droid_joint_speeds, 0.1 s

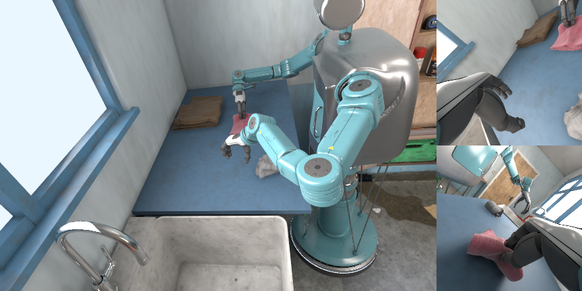R joints 39 45 -31 82 112 -80 -80, 454 -220 915, -1 40 -92, -3 92 40, 4, tips 16 32 124, 22 51 126, 4 52 127. L joints 79 63 -83 132 47 -60 52, 446 184 987, 8 -4 -100, -90 43 -9, 60, tips 15 -10 124, 21 -84 126, 4 -84 125. Torso joints 327. Base. Camera 316 922 1634, 20 -77 -61, -98 -12 -17

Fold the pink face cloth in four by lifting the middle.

[-0.09, -0.05, 0.10, -0.35, 0.15, -0.12, -0.39, 1.00, 0.000, 0.000, 0.000, 0.000, 0.000, 0.000, 0.000, 0.000, 0.000, 0.00, 0.00, 0.00, 0.01, 0.00, -0.01, 0.01, 0.38, 0.000, 0.000, 0.000, 0.000, 0.000, 0.000, 0.000, 0.000, 0.000, 0.000, 0.000, 0.000, 0.00]
